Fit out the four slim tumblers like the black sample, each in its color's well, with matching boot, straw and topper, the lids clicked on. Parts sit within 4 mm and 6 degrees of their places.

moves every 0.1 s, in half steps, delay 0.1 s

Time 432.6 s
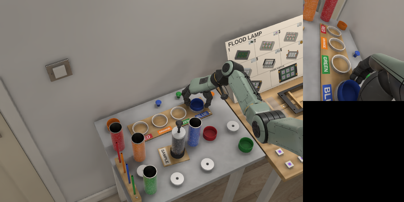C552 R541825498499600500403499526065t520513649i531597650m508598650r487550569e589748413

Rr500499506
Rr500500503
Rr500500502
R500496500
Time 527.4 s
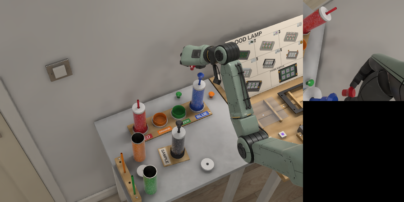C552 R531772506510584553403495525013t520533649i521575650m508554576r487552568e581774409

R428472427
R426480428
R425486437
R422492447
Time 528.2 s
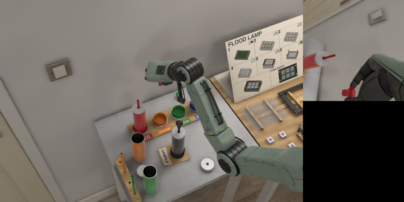C552 R496767480510585552403496526013t520533649i521575650m508554575r487552568e562775398

R416500444
R424502445
R446508461
R470512478
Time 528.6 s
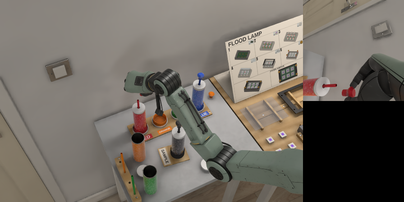C552 R478767468511585552403496526013t520533649i521575650m508554575r487552568e553773392

R488508491
hold
hold
R501508502
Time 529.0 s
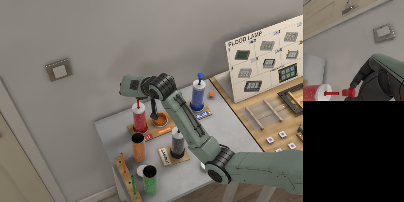C552 R476769466510585552403496526013t520533649i521575650m508554575r487552568e551773390

R502516503
R502518503
R501514502
R502514499
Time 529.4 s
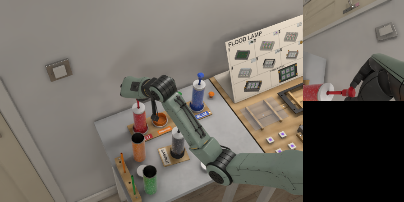C552 R476772467510585552403496526013t520533649i521575650m508554575r487552568e552774390

R500514497
R500514500
R500512500
R500510500
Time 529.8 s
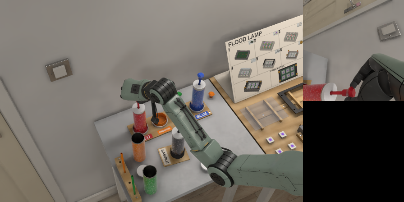C552 R476775467510585552403496526013t520533649i521575650m508554575r487552568e553776389

R500508500
hold
hold
Rt502507499i501494499
Rt500502500i500498500
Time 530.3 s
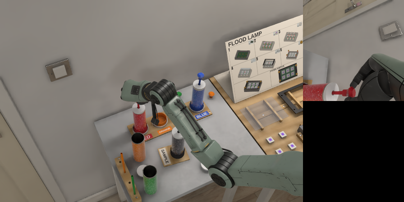C552 R476776467510585552403496526012t519533649i521575650m508554575r487552568e554776388

Rt500499500i500501500
hold
Rt500499500
Rt500499500i500501500
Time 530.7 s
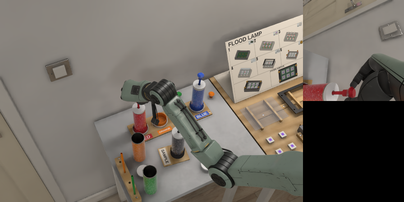C552 R476776467510585552403496526015t519531649i521577650m508554575r487552568e554776388

Rt500497500i499503500
Rt501494500i499508500m500499503r500499503
Rt501493500i499510500m500499505r500499506
Rm500500507r500499506
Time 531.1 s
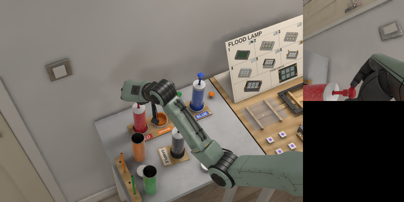C552 R476776467510585552403496526019t519528649i520580650m508553576r487551568e554776388

Rt500499500m500500507r500499506
Rm500500507r500498505
Rm500500506r500498505
Rm500500503
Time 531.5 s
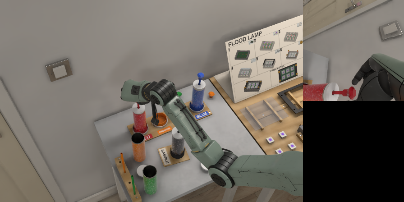C552 R476776467510585552403496526027t520524649i520588650m508553585r487549576e554776388

R500496500m500500502
R500478500m500500502
R500462500
R502472499
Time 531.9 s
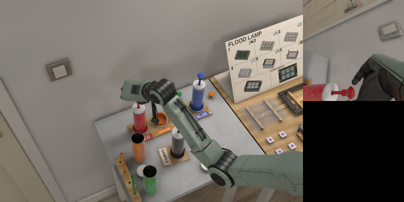C552 R476774467510585552403496526026t520525649i520588650m508553589r487548579e553776389

R502492499
hold
hold
Rt500499500i500502500
Rt499491501i501511501m499501510
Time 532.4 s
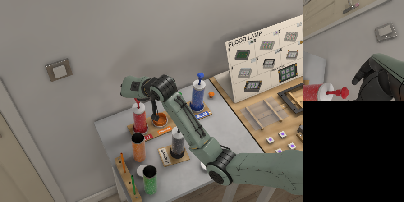C552 R476771467510585552403496526026t520525649i520588650m508553590r487548579e552774390

Rt499478502i504522502m497517541
Rt500470500i508530500m496547556
Rt501472497i508522498m501570545
Ri507515497m502549520
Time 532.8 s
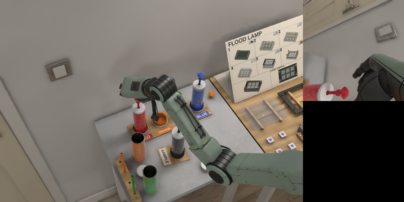C552 R476771467510585552403496526080t519499650i525616652m505581641r487548579e552774390

Rt500492498m503527502
Rm501511499
hold
hold
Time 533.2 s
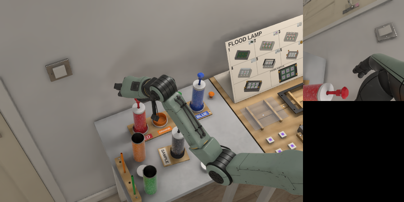C552 R476771467510585552403496526115t519487648i530624650m508624650r487548579e552774390

hold
R499484483494500502500t500503501i500497500m500495500
R499470463487500503500t500506501i500493500m500492500
R500472442478500505500t500509501i500491500m500489500
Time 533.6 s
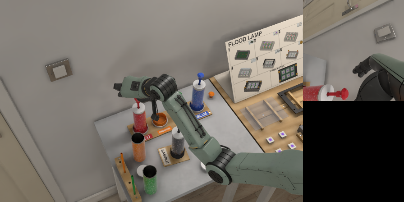C552 R476769464509586549403496526114t519489648i530621651m508623650r487548579e552774390

R500490426471500505500t500511500i500492499m500489500
R502514428468500505500t500511500i500492499m500489500
R503538436467498506500t500511500i500491500m500489500
R505556445465498507500t500505500i500495500m500495500
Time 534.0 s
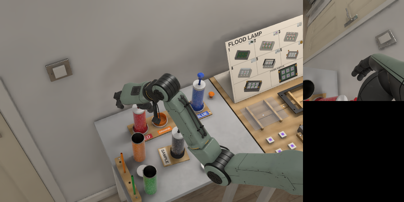C552 R476769448506595531403497526088t519502649i530610650m508609649r487548579e551773389

R504566453467500506500t500505500i500495500m500496500
R503572459468500505500t500501500i500499500m500499500
R500572464471500505500t500505500i500497500m500497500r500500498
R500558477481500505500t500501500m500499500r500500501
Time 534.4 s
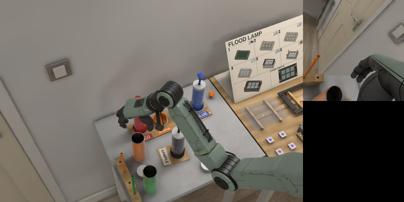C552 R476784437501600507403499526078t519507649i530605650m508604650r487548579e557779386

R501540489490500503500t500502500m500499500r500500501
R501520494t500499500
R502506499
hold
